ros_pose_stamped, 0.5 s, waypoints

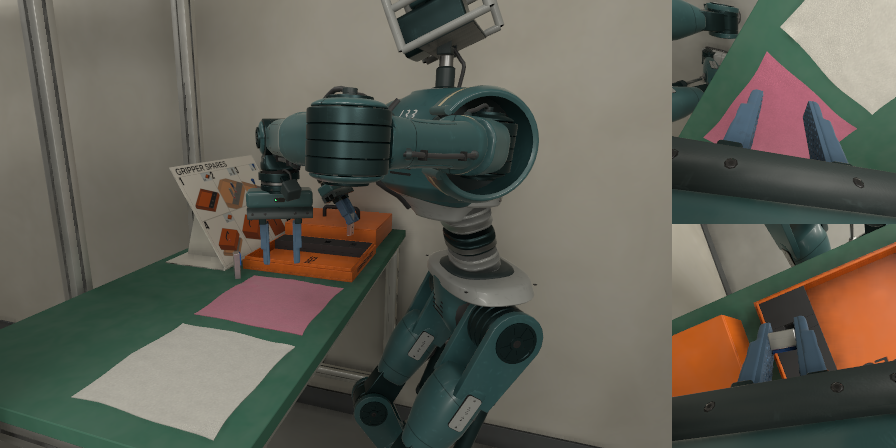R 161 -324 107, -45 33 -83, 59 81 1, 21. L 363 134 150, -1 0 -100, 100 0 -1, 42. Base. Camera 359 868 389, -12 -96 -24, -99 12 0
right_pose: {position: {x: 0.1615, y: -0.3242, z: 0.1067}, orientation: {x: -0.296, y: -0.910, z: -0.092, w: 0.275}}
right_gripper: {position: 0.0211}
left_pose: {position: {x: 0.3634, y: 0.1337, z: 0.1504}, orientation: {x: -0.709, y: -0.705, z: 0.001, w: 0.003}}
left_gripper: {position: 0.0416}
base: {forward: 0.0000, left: 0.0000, turn_left: 0.000}

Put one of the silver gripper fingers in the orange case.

right_pose: {position: {x: 0.1537, y: -0.3154, z: 0.1017}, orientation: {x: -0.215, y: -0.933, z: -0.066, w: 0.283}}
right_gripper: {position: 0.0000}
left_pose: {position: {x: 0.3635, y: 0.1336, z: 0.1508}, orientation: {x: -0.709, y: -0.705, z: 0.000, w: 0.003}}
base: {forward: -0.0002, left: 0.0001, turn_left: 0.000}
